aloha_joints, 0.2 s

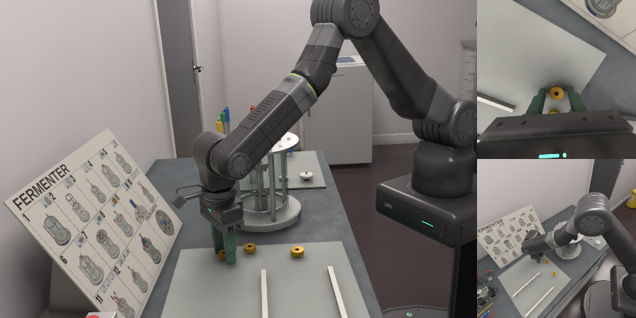R joints -2 56 67 0 56 0, 669 -41 24, 0 0 -100, 3 -100 0, 44. Torso joints 447. Base. Camera 985 719 512, -41 -85 -32, -89 46 -8
[-0.039, 0.982, 1.168, 0.001, 0.985, 0.005, 0.40, 0.447, 0.000, 0.000, 0.000]

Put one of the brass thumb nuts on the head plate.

[-0.040, 0.982, 1.168, 0.001, 0.986, 0.006, 0.20, 0.447, 0.000, 0.000, 0.000]
